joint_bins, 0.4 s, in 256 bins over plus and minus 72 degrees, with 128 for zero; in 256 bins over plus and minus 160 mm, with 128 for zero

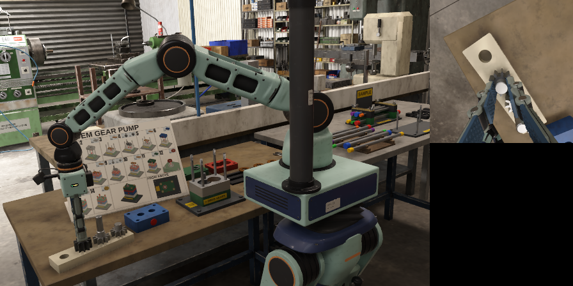R joints -64 59 -10 68 10 54 152, 361 530 78, 0 0 -100, 99 -17 0, 21. Torso joints 425. Base. Camera -723 800 608, 80 -54 -27, -57 -82 -5

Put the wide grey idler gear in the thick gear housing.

128 124 127 128 128 132 129 20 128 128 128 128
